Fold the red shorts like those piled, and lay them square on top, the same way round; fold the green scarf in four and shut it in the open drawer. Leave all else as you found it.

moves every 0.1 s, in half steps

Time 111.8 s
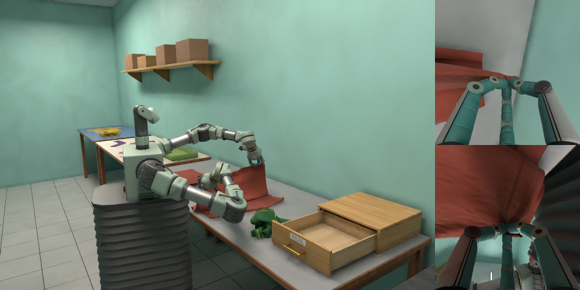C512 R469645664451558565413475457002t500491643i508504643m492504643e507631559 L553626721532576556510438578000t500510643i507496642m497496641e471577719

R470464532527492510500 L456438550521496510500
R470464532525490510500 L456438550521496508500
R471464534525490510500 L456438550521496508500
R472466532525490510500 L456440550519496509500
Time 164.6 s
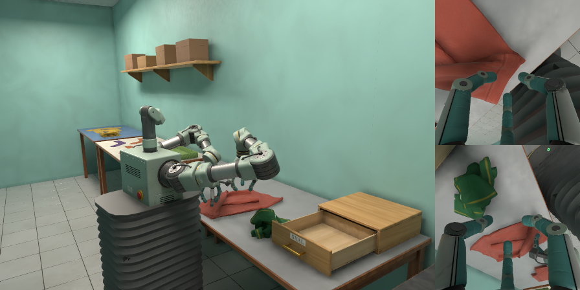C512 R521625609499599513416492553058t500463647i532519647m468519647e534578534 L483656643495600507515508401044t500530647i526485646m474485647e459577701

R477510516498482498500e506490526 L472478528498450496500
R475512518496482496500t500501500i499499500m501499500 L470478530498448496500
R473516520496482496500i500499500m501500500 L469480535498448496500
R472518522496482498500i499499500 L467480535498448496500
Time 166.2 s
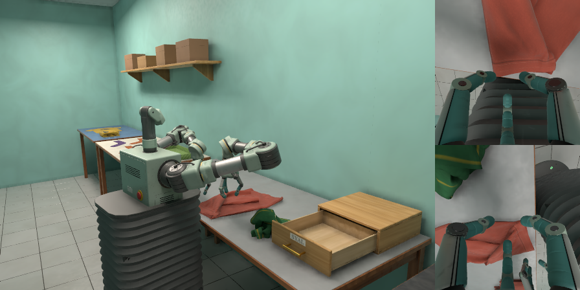C512 R505638622500600506401499516053t500466647i530517647m470517647e541576558 L466649663500600500596500471048t500532647i528484647m472484647e438580725

R469520520496482500500m501500500 L478498522500450500500
R469520520496482500500 L480498522500448500500i500499500
R471520520498482500500 L480500522500448500500
R469520520498482498500i501500500 L479500520500448500500
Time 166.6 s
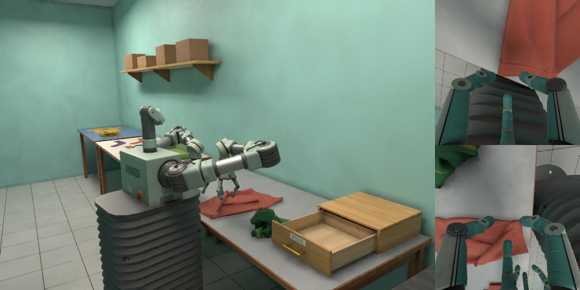C512 R501641625499600504400499507052t500466647i529517647m471517647e542577565 L463649666500600500600500498048t500532647i528484647m472484647e435582728

R469520520498482498500 L479500520500450500500
R469522520498482498500i500501500e500500552 L481500519500450500500
R470522522498482500500i499500500 L481502519500450500500
R470522522498482500500 L481502519500448500500t500501500i501500500m499500500
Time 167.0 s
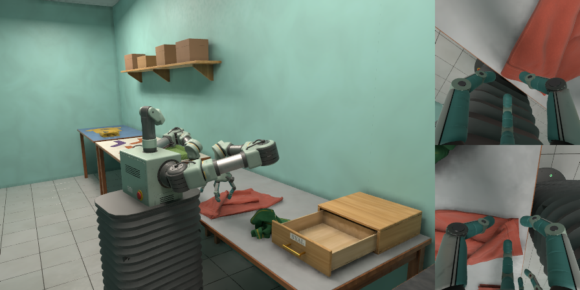C512 R496645629500600503400500497052t500466647i529517647m471517647e542577573 L461650669500600500597500525048t500532647i528484647m472484647e431584731

R468522523498482500500 L481504517500448500500
R468522523498482498500 L483504517500448500500
R468522523498482498500 L483504515500450500500
R467522521498482498500m500499500 L485504515500450498500
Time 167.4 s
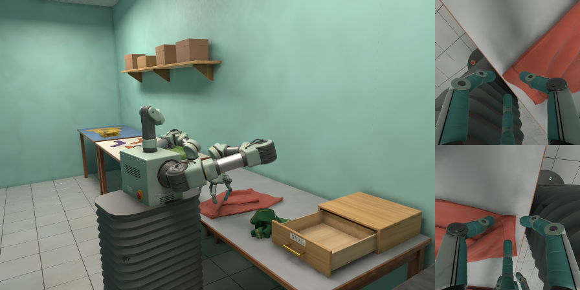C512 R492648632500600502401500487051t500466647i529517647m471517647e541578582 L458651672500600500586500550049t500533647i528484647m471484647e427587734

R471520518498484500500t500501500 L487506513500456500500
R477516514498486500500 L489504509500464500500
R485510509 L492502507
L496500502500488500500
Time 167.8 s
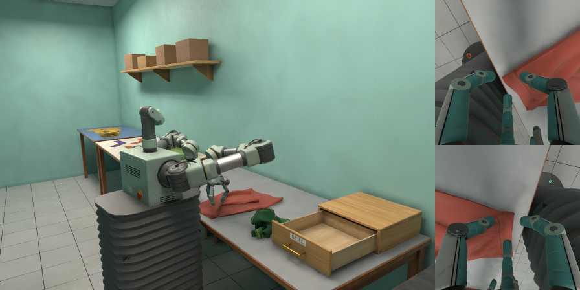C512 R489651634500600500402500481051t500467646i529517647m471517647e541580589 L457651674500600500576500565049t500533647i528484647m471484647e425589735

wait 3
L498498498
hold
R500498498
R500500498 L500498496
hold
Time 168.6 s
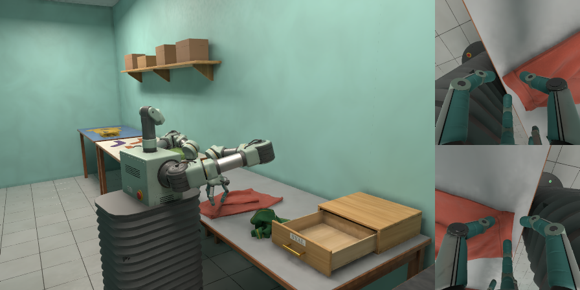C512 R488651635500600500402500480051t500467646i529517647m471517647e541580589 L457652674500600500575500566049t500533647i528484647m471484647e425590736

hold
hold
hold
R498502498500506500500 L498504496500492500500
R496508500500512500500t500501500i499499500m502500500 L499508492500484500500
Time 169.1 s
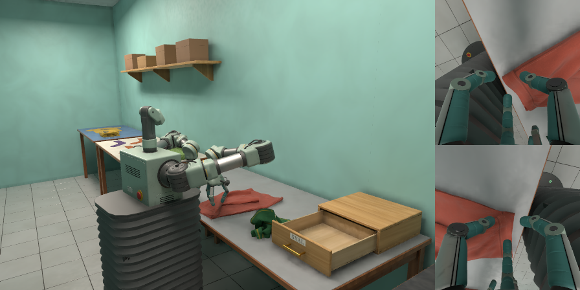C512 R489652635500600500402500481051t500467646i529517647m471517647e541580589 L457652673500600500575500567049t500533647i528484647m471484647e425590735

R496516502500522500500i500499500m501500500 L501516488500472500500
R494522504500530500500 L503522484502462500500
R494526504500536500500 L503526482502454498500
R492528505500538498500 L503528482500450500500
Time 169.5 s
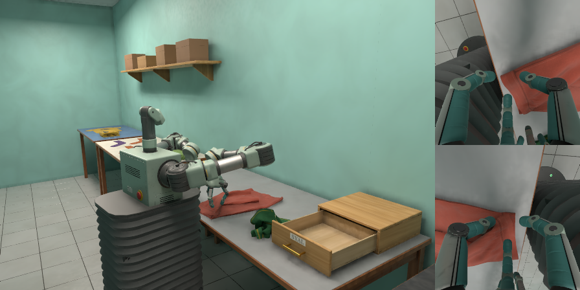C512 R488655635500600500400500494049t500468646i528516647m472517647e541583591 L458655672500600500562500579049t500533647i528484647m471484647e428593734

R492528505500540498500 L503528482500450498500
R492528505500540500500 L503528482500450500500t500499500i499500500m501500500
R494528504500540500500 L503528484500450500500
R494530504500540500500t500501500i498500500m501499500 L503528484500450500500
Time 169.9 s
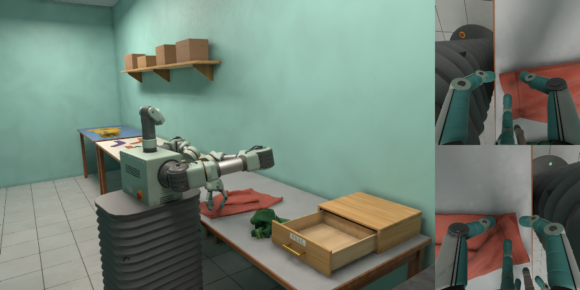C512 R487659636500600500401500515049t500468646i528516647m472517647e541588593 L458660669500600500539500592049t500532647i528484647m472484647e431600733

R494530504500540500500i499500500 L503528488500450500500
R494530504500540500500 L501530488500450500500i500501500
R494528502500536500500 L501530490500454500500
R494528504500532500500 L503530490500458500500
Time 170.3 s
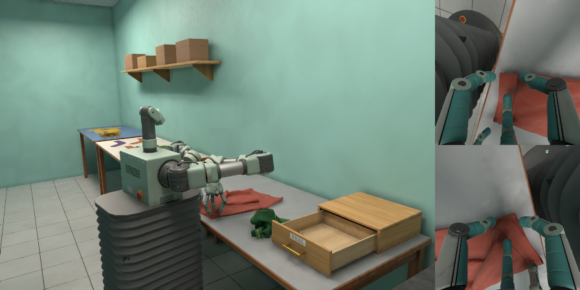C512 R487664637500600500407500536047t500469646i527516647m473516647e541594595 L459664667500600500513500599048t500532647i528484647m472484647e433606732

R494528502500524500500e499524508 L501528492500470500500
R494528502500516500500 L502528494500480498500
R496528502500510500500 L502528494
R496528502500506500500 L502528496500494500500
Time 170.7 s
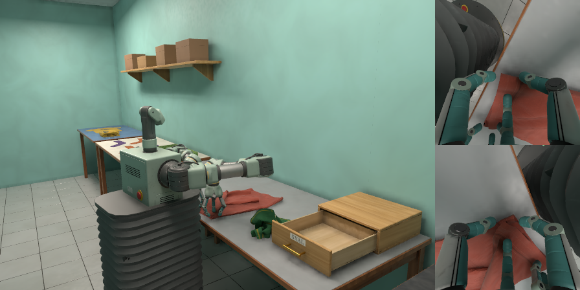C512 R486669637500600500411500546047t500469646i527516647m473516647e541598597 L459669666500600500499500600048t500532647i528484647m472484647e433611731

R496524502 L502524496500496500500
R496518502500504500500 L500518496
R498512500 L498512498
Rm499501501
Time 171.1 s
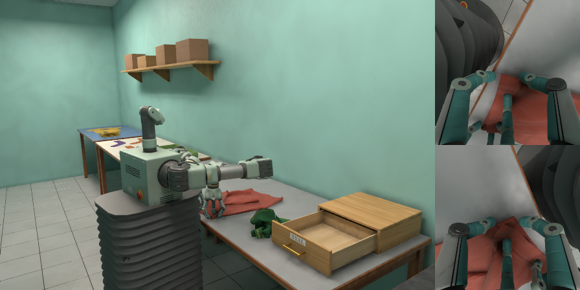C512 R486672638500600500412500548046t500469646i527516647m474514645e541600597 L460672666501600500498500600046t500532647i528484647m474485646e433613730

Rm498502501
Rm497503502 L496506500m498498502
Lm497498502
Rm496503503
Rt500502500i498499500m499501502 Lt500498500i498501500m499500502
Rt500505499i494496498m504498500 Lt500493498i491505497m507504499
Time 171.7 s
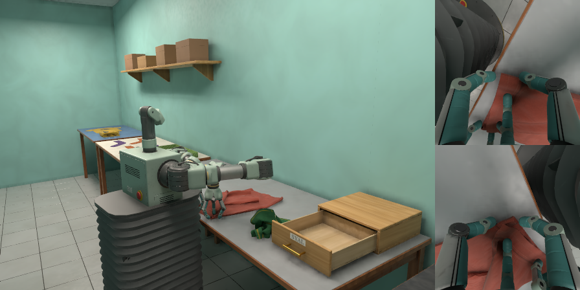C512 R486672638500600501412499548045t500469646i527516647m475515645e541601597 L460672666502600500498501600046t500531647i528485647m474485645e433614731

Rt500502500i498499500m500500501 Lt500485495i482510492m516509494
Rt500505499i493496498m506497499 Lt500481493i477513489m522513490
Rt500501501i500500501m497502502 Lt500484494i481511491m520512491
Rt500507498i491495497m508495498 Lt500491497i491505497m512507495
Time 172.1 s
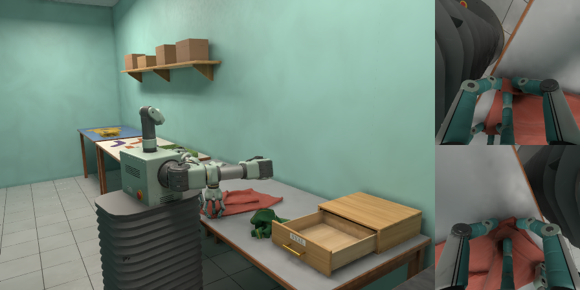C512 R486672639500600501412499548037t500474646i522513645m476514645e541601597 L460673666501600500498500600008t500514641i508496638m489494640e433614730

Rt500515494i482489491m518489492 Lt500498501i499500502m504502501
Rt500519491i477487487m523486489 Lt500501502i502498503m501500502
Rt500511496i486492494m516490494 Lt500502503i504497504m499499503
Rt500502501i497499500m505497500 Lt500502502m498499503
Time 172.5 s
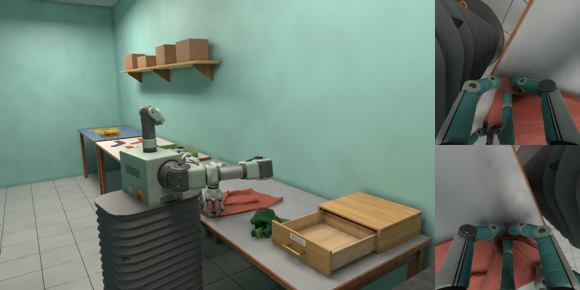C512 R486673638500600501412499548007t500488640i508504639m488508640e541601597 L460673666501600500498500600011t500515643i511494642m489493642e433614730

Rt500497503i502502503m500499502 Lt500502502i503498503m497499503
Rt500496503i503502503m499500502
Rt500496502i503502502m498500502 Lt500502501i502498502m497498503
Rt500495502i505503502m496502503 Lt500504501i504497501m494497503
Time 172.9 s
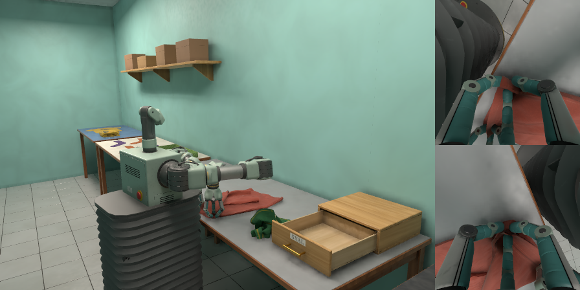C512 R486673638500600500412500548013t500484644i512507643m487508642e541601597 L460672666501600500498500600015t500517645i514492645m488493643e433614730

Rt500492503i508505503m492503504 Lt500506501i507496501m491495503
Rt500492502i508505503m492504504 Lt500506501i507496501
Ri508504503m490504505 Lm489494504
Ri504502501m489505505 Lm489493505
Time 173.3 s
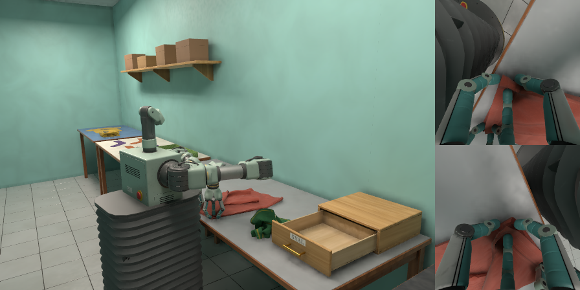C512 R486672638500600500412500548026t500476646i519512646m486509643e541601597 L459673666500600500498500600026t500524646i520488646m486492643e433614730

Rt500503499i497498499m496501502 Lt500497499i497502499m496498503
Rt500509497i489493495m504497499 Lt500492497i490506496m503502500
Rt500502500i499499500m495502503 Lt500487495i484509493m510506496
Rt500503499i495497498m502498500 Lt500487494i484509491m512507494
